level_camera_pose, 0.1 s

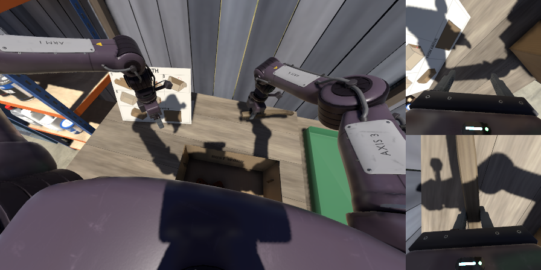R 265 597 471, 0 100 0, 10 0 -99, 28. L -202 489 366, 0 100 -1, 46 -1 -89, 84. Base. Camera 679, 0 87 49, 100 0 0
R566649368500600500510500401028 L450622341500600499546499411084 B500500500

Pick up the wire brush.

R566646367500600500510500401000 L449622341500600499546499411084
